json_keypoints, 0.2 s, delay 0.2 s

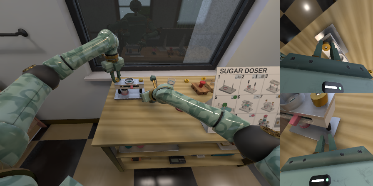R 622 175 32, 44 64 -62, 81 -58 -2, 14. L 599 338 123, 1 -1 -100, 92 -40 1, 25. Base. Camera 208 32 438, 69 27 -67, 37 -93 0
{"right": {"points": [569.3, 98.0, 106.3, 608.6, 185.2, 31.9, 636.4, 165.4, 31.2]}, "left": {"points": [597.9, 339.6, 243.2, 619.2, 329.4, 123.4, 578.3, 347.4, 123.0]}, "base": [0.0, 0.0, 0.000]}

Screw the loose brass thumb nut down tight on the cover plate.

{"right": {"points": [569.8, 97.5, 103.3, 608.8, 184.3, 28.2, 636.5, 164.4, 27.4]}, "left": {"points": [597.1, 336.7, 242.3, 601.4, 324.9, 122.6, 595.1, 343.9, 122.1]}}
